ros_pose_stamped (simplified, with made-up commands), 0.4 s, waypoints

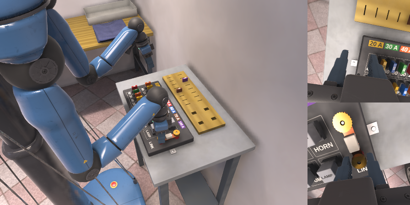R 361 -89 67, 0 0 -100, -15 -99 0, 31. L 466 330 147, 21 0 -98, 0 -100 0, 40. Base. Camera 188 -635 806, 20 70 -69, 94 -34 -7
right_pose: {position: {x: 0.3609, y: -0.0886, z: 0.0669}, orientation: {x: 0.997, y: -0.077, z: -0.002, w: 0.000}}
right_gripper: {position: 0.0312}
left_pose: {position: {x: 0.4659, y: 0.3301, z: 0.1467}, orientation: {x: -0.994, y: 0.001, z: -0.106, w: 0.001}}
left_gripper: {position: 0.0403}
base: {forward: 0.0000, left: 0.0000, turn_left: 0.000}

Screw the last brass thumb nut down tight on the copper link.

right_pose: {position: {x: 0.3605, y: -0.0885, z: 0.0667}, orientation: {x: 0.997, y: -0.081, z: -0.002, w: 0.000}}
right_gripper: {position: 0.0408}
left_pose: {position: {x: 0.4656, y: 0.3303, z: 0.1468}, orientation: {x: -0.995, y: 0.001, z: -0.104, w: -0.001}}
base: {forward: -0.0001, left: 0.0004, turn_left: 0.001}
